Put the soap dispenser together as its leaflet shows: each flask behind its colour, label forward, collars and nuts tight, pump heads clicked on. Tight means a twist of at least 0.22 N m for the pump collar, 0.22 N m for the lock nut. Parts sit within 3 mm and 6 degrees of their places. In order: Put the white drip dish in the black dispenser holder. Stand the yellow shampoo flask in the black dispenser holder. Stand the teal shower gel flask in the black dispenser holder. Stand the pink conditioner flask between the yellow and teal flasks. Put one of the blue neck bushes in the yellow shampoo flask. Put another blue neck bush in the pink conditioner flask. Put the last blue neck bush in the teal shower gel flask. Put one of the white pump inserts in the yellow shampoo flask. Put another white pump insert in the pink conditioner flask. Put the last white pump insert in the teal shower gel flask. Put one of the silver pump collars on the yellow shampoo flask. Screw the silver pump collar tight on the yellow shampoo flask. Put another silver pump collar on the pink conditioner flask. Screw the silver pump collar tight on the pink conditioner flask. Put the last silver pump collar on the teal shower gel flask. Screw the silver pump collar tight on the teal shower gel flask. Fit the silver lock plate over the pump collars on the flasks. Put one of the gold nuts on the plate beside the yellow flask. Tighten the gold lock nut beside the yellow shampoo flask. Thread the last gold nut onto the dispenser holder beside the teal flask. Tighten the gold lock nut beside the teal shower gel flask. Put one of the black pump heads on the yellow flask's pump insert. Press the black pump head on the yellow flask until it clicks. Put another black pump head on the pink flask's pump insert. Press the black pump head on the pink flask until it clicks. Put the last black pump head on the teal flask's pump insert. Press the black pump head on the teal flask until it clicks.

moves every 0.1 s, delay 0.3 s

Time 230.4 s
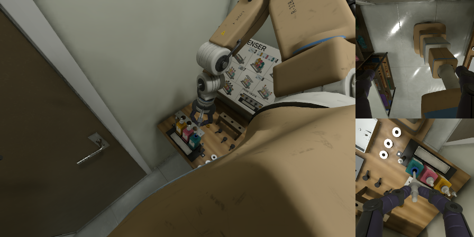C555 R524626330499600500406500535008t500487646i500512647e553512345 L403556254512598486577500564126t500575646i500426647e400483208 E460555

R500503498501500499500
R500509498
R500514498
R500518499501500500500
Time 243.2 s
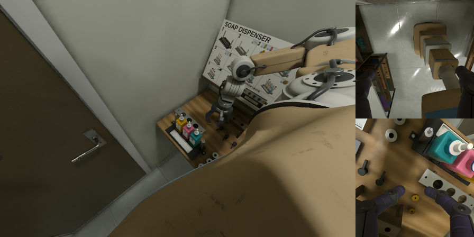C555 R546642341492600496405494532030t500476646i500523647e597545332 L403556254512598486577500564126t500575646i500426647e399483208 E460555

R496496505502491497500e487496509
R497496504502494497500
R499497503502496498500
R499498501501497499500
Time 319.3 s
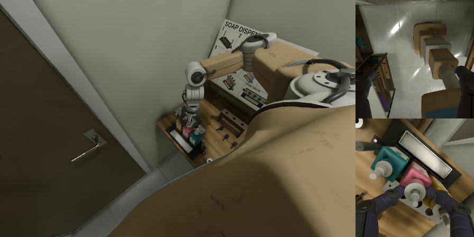C555 R514648341500600499401500516031t500477646i500524647e561554347 L403556254512598486577500564126t500575646i500426647e400483208 E460555

R500498499500441500500t500499500e494493502
R500499499500442500500
R500499499500441500500t500498500
R500499499500440500500t500499500
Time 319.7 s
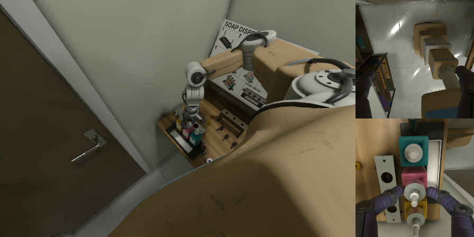C555 R514648341500600500425500433035t500475646i500526647e561553347 L403556254512598486577500564126t500575646i500426647e400483208 E460555

R500498499501445500500
R500498498501466500500i500501500
R500498498500488500500
hold
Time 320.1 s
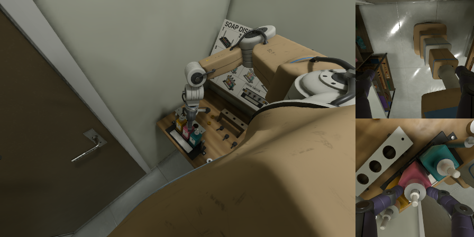C555 R514649341500600500504500400036t500473646i500526647e559550348 L403556254512598486577500564126t500575646i500426647e400483208 E460555

hold
Rt500505500i500495500
hold
Rt500505500i500495500
Rt500501500i500499500
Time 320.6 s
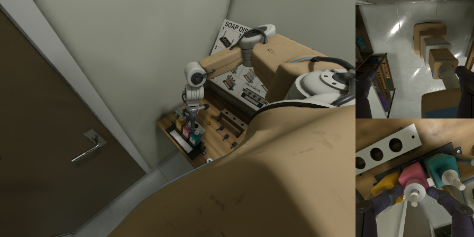C555 R514648341500600500524500403037t500473646i500527647e559550348 L403556254512598486577500564126t500575646i500426647e400483208 E460555

Rt500505499i500493498
Rt500509497i500486496
R500499499500504500500t500513495i500481493
R500499499500525500500i500482494e498501500
R500498499501547500500t500513496i500481494
R500498498501556500500t500512496
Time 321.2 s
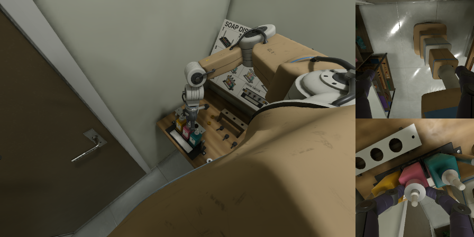C555 R514648341500600500523500403028t500478646i500522647e559550348 L403556254512598486577500564126t500575646i500426647e400483208 E460555

R500499498500559500500
R500499499500561500500e499505499
R500499499500559500500
R500499499500559500500
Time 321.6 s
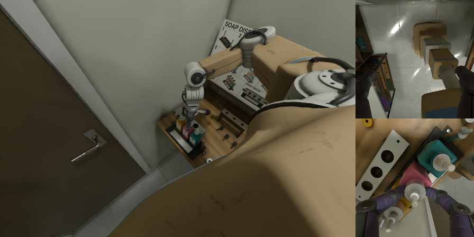C555 R514649341500600500456500410028t500478646i500522647e560552347 L403556254512598486577500564126t500575646i500426647e400483208 E460555

R500499499500560500500e499504499
R500499499501561500500
R500499498501555500500
R500499498500535500500
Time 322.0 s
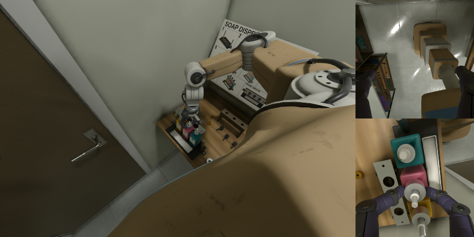C555 R514649341500600500402500478028t500478646i500522647e561554347 L403556254512598486577500564126t500575646i500426647e400483208 E460555

hold
hold
hold
R500498498500499500500t500506498i500491497
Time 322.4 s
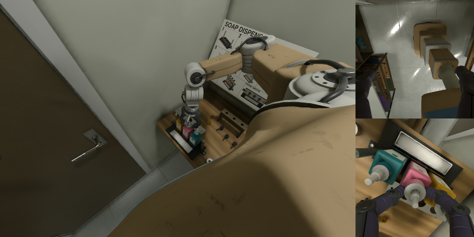C555 R514649341500600500408500540028t500478646i500522647e561555346 L403556254512598486577500564126t500575646i500426647e400483208 E460555

R500498498500494500500t500501500i500499500
R501499499500474500500t500498500i500502500
R501499499500453500500t500496500i500504500
R500498498500444500500e496494502
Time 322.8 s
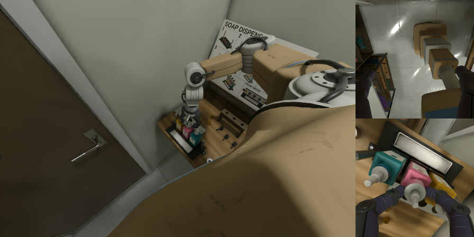C555 R514649341500600500407500538029t500477646i500523647e561555346 L403556254512598486577500564126t500575646i500426647e400483208 E460555

R500498498500441500500
R500498499500440500500
R500498499500441500500e496494502
R500499498500442500500
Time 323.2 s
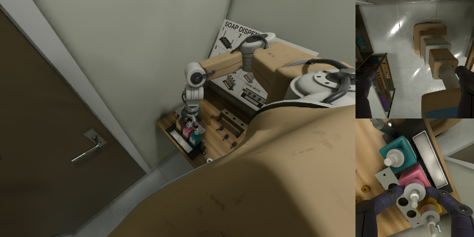C555 R514649341500600500404500472036t500474646i500526647e561554347 L403556254512598486577500564126t500575646i500426647e400483208 E460555

R500499498500440500500
R500498498500441500500
R501498499500445500500t500499500e495492502
R501498499500466500500
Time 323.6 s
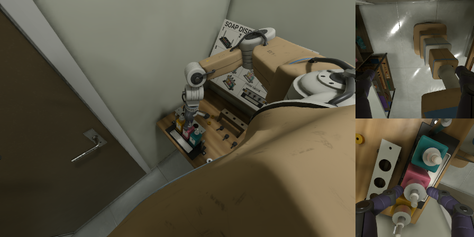C555 R514649341500600500472500404037t500473646i500527647e559551347 L403556254512598486577500564126t500575646i500426647e400483208 E460555

hold
R500499498500498500500
hold
hold
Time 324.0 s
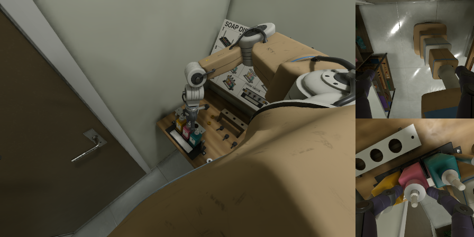C555 R514649341500600500524500403038t500473646i500527647e559549348 L403556254512598486577500564126t500575646i500426647e400483208 E460555

Rt500505500i500495500
hold
Rt500505500i500495500
Rt500501500i500495500
Rt500504499i500494498
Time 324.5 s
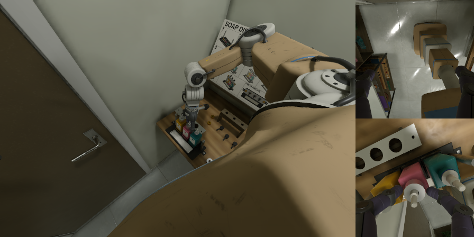C555 R514649341500600500524500403036t500473646i500526647e558549348 L403556254512598486577500564126t500575646i500426647e400483208 E460555

Rt500509497i500487496
R500498499500504500500t500513495i500482493
R500498499501525500500
R500499499501547500500t500513496i500482493
R500499499500558500500i500482494
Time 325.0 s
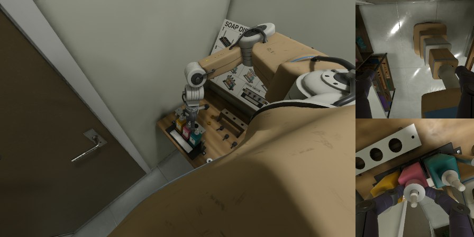C555 R514649341500600500523500403028t500477646i500522647e558549348 L403556254512598486577500564126t500575646i500426647e400483208 E460555

R500498499500560500500
R500498499501560500500e500505499
R500499499501560500500
R500499498500559500500
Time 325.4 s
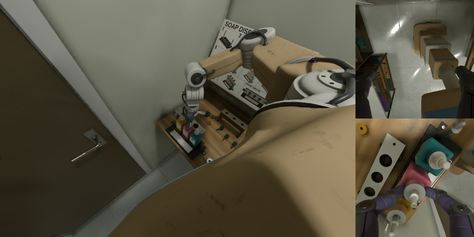C555 R514649341500600500456500410027t500478646i500521646e560551347 L403556254512598486577500564126t500575646i500426647e400483208 E460555

R500499498500560500500e500504499
R500498499500559500500
R500498499500556500500
R501498499500534500500
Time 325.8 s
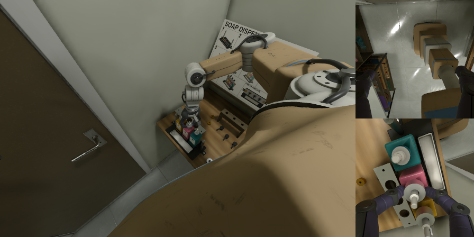C555 R514649341500600500402500478027t500478646i500522646e561554347 L403556254512598486577500564126t500575646i500426647e400483208 E460555

R501498498500512500500
R500498498
hold
Rt500509497i500486495
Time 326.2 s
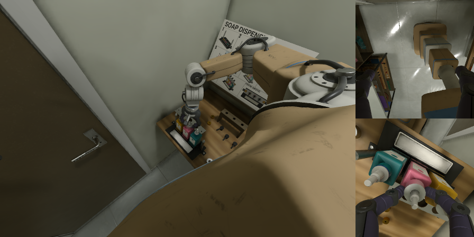C555 R514649341500600500409500541027t500478646i500522646e561556346 L403556254512598486577500564126t500575646i500426647e400483208 E460555

R500498498500499500500t500503499i500495499
R500498498500494500500t500499500i500501500
R500498499500474500500t500497500i500503500
R500498499500452500500t500497500i500503500e495495502
R500499498501442500500
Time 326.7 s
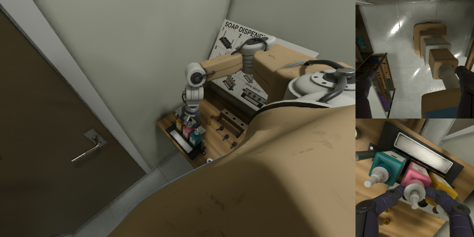C555 R514649341500600500408500540029t500477646i500522647e561556346 L403556254512598486577500564126t500575646i500426647e400483208 E460555

R500499498501441500500
R500498499500441500500i500501500e495494502
R500498499500441500500t500499500i500501500
R500498499500442500500
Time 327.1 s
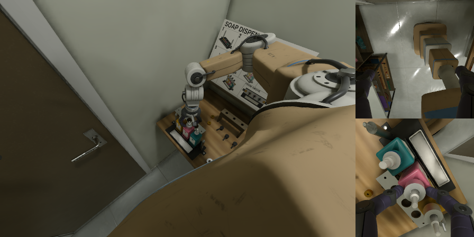C555 R514649341500600500402500483035t500474646i500525647e561554347 L403556254512598486577500564126t500575646i500426647e400483208 E460555

R500498498500442500500i500501500
R500498498500440500500e495493502
R501499499500445500500
R500499499500465500500
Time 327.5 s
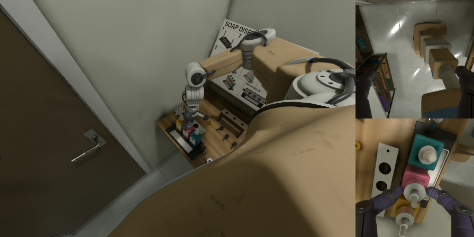C555 R514649341500600500461500408037t500473646i500526647e560551347 L403556254512598486577500564126t500575646i500426647e400483208 E460555

R500498498500487500500
hold
hold
Rt500505500i500495500
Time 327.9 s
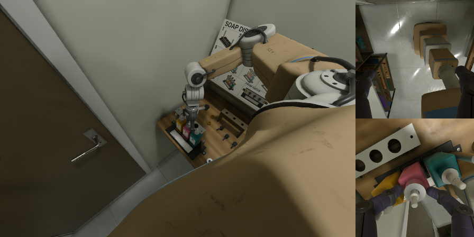C555 R514649341500600500523500403037t500473646i500527647e559550348 L403556254512598486577500564126t500575646i500426647e400483208 E460555

hold
Rt500505500i500495500
Rt500499500i500498500
Rt500504499i500493498
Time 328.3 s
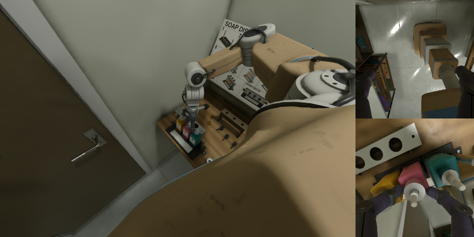C555 R514649341500600500525500403033t500475646i500525647e559549348 L403556254512598486577500564126t500575646i500426647e400483208 E460555

Rt500509497i500486495
R500499499501504500500t500514495i500482493
R500499499501521500500i500483494
R501498499500539500500t500513496i500483494
R501498499500547500500
R500499499500549500500e499501500
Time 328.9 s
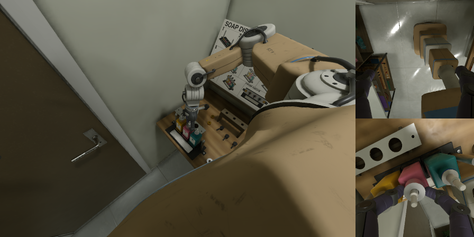C555 R514649341500600500518500402028t500477646i500522646e559550348 L403556254512598486577500564126t500575646i500426647e400483208 E460555

R500499499500549500500
R500498499500549499500
R500498499500549499500
R500499499501550500500
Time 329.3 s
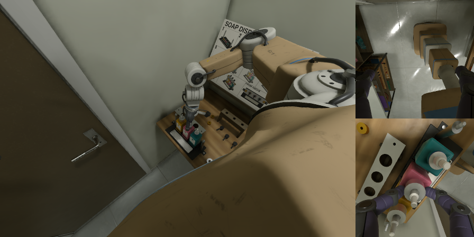C555 R514649341500600500450500414028t500478646i500522646e560551347 L403556254512598486577500564126t500575646i500426647e400483208 E460555

R501498499501551500500
R501498498500549500500
R500499498500550500500e499501500
R500499499500547500500
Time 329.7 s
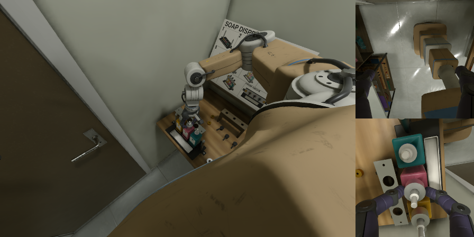C555 R514649341501600500405501470028t500478646i500522646e561554347 L403556254512598486577500564126t500575646i500426647e400483208 E460555

R500498499500529500500
hold
hold
hold
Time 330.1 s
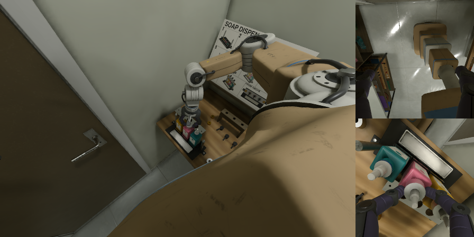C555 R514649341501600500406501533028t500478646i500522646e561555347 L403556254512598486577500564126t500575646i500426647e400483208 E460555

Rt500506498i500491497
R500498498500494500500t500501500i500499500
R500498498500474500500t500498500i500502500
R500498499500453500500t500496500i500503500
R500499499500444500500t500497500
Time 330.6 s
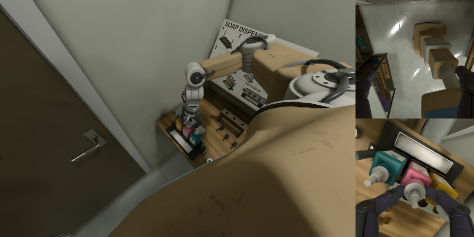C555 R514649341500600500409501541028t500478646i500522646e561555346 L403556254512598486577500564126t500575646i500426647e400483208 E460555

R500499498500441501500
R500498498500441501500i500501500e498493502
R500498498500441500500
R500498498500441500500i500501500
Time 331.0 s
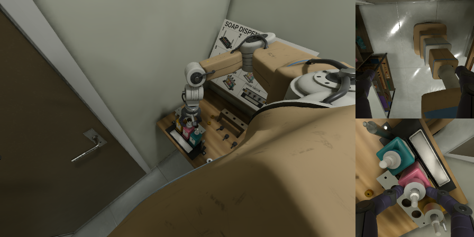C555 R514649341500600500401500483035t500474646i500525646e560554347 L403556254512598486577500564126t500575646i500426647e400483208 E460555

R500499499500441500500t500499500
R500499499501440500500
R500498499501444501500e496492502
R500498498500465500500
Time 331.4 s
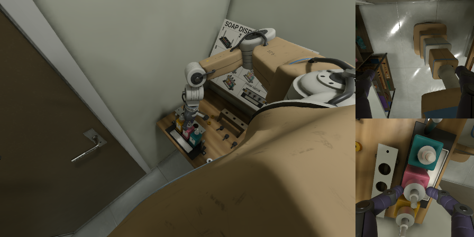C555 R514649341500600499460499408036t500474646i500526646e560551347 L403556254512598486577500564126t500575646i500426647e400483208 E460555

R501498498500488500500
R501499498500498500500
hold
hold
